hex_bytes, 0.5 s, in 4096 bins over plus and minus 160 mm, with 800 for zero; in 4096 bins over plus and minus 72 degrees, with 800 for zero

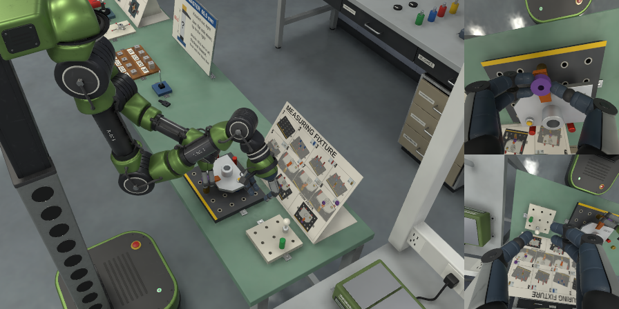R 82 1049 852, 0 100 0, -78 0 62, 28, tips 0 -23 146, 12 22 146, -12 22 147. L -93 1285 1102, -1 100 -2, -27 2 96, 21, tips 0 19 129, 12 -19 130, -12 -18 130. Base. Camera 1367, 0 72 69, 100 0 0

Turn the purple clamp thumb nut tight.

800800800800800800C728008008008008008008008008007F9803807810810B4DF458007FE80D8008117FB800800800800800800
